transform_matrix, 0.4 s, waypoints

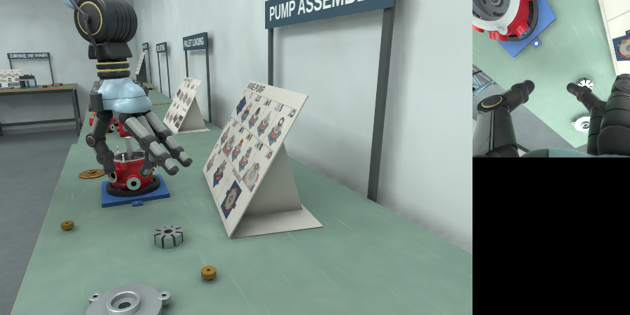R 520 -350 126, 2 0 -100, 70 -72 1, 62, tips 0 -45 175, 30 120 161, 0 41 178, -30 125 157. Base. Camera 437 -1064 338, 40 87 -28, 90 -42 -2
matrix: 0.715 0.699 0.017 0.520 0.699 -0.715 -0.003 -0.350 0.011 0.014 -1.000 0.126; gripper: 0.062; thumb: 0.000 -0.045 0.175; index: 0.030 0.120 0.161; middle: 0.000 0.041 0.178; ring: -0.030 0.125 0.157
base: 0.000 0.000 0.000

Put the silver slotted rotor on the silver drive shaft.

matrix: 0.804 0.595 0.007 0.563 0.595 -0.804 -0.007 -0.478 0.002 0.010 -1.000 0.059; gripper: 0.068; thumb: 0.000 -0.047 0.176; index: 0.030 0.125 0.157; middle: 0.000 0.044 0.178
